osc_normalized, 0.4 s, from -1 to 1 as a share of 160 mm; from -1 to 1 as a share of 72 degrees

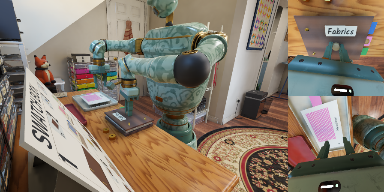R 402 -258 110, 0 1 -100, -100 0 0, 44. L 400 57 48, 1 0 -100, -21 -98 0, 23. Base. Camera 714 567 317, -59 -75 -31, -79 61 2

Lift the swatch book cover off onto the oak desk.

[0.000, 0.000, 0.000, 0.000, 0.000, 0.000, 0.21, -0.001, -0.001, 0.127, 0.000, 0.000, 0.000, 0.99, 0.000, 0.000, 0.000]
